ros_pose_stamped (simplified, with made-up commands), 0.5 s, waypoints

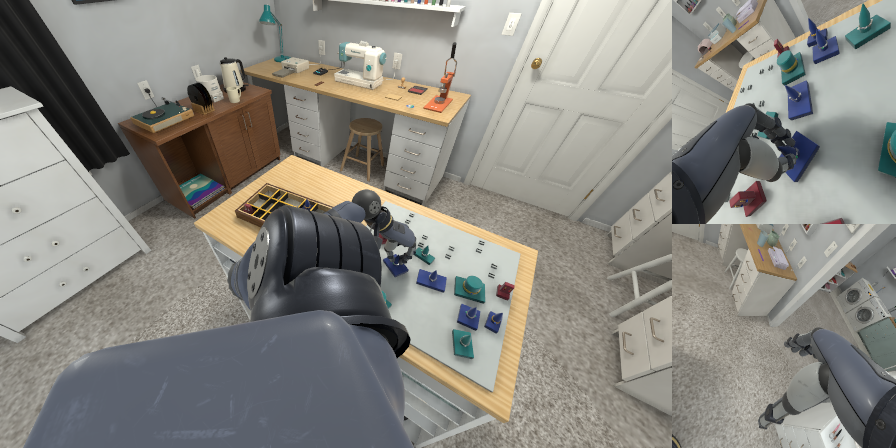R 496 -113 1293, 0 0 -100, 100 0 0, 96, tips 15 -12 123, 21 106 124, 4 106 125, -13 107 122, -28 104 102. L 329 504 909, 1 -1 -100, -97 23 -1, 9, tips 15 -34 124, 24 -57 125, 7 -59 125, -10 -40 63, -21 -39 56. Base. Head 79 46. Camera 65 79 1541, 13 68 -72, 98 -19 0
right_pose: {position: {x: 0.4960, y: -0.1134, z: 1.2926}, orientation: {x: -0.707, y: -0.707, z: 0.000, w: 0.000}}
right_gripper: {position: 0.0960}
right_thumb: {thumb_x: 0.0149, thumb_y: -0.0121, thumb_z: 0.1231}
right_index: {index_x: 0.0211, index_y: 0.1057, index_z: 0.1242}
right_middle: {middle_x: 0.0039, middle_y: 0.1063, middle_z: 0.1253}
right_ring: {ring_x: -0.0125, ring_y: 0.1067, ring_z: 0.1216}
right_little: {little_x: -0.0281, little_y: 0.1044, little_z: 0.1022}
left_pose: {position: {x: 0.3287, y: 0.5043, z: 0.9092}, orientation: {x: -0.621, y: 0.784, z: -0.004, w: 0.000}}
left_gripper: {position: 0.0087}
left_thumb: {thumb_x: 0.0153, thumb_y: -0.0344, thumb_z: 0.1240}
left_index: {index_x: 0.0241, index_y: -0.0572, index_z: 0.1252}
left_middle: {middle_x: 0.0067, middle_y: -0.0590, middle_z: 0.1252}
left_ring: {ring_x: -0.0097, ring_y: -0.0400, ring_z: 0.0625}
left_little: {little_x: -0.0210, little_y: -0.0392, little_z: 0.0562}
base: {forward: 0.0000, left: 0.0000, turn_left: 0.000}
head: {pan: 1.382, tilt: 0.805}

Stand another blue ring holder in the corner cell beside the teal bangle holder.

left_pose: {position: {x: 0.3250, y: 0.5102, z: 0.9280}, orientation: {x: -0.624, y: 0.781, z: -0.004, w: 0.000}}
left_gripper: {position: 0.0000}
left_thumb: {thumb_x: 0.0159, thumb_y: -0.0440, thumb_z: 0.1210}
left_index: {index_x: 0.0228, index_y: -0.0523, index_z: 0.1234}
left_middle: {middle_x: 0.0064, middle_y: -0.0540, middle_z: 0.1232}
left_ring: {ring_x: -0.0095, ring_y: -0.0410, ring_z: 0.0569}
left_little: {little_x: -0.0207, little_y: -0.0399, little_z: 0.0520}
head: {pan: 1.381, tilt: 0.806}
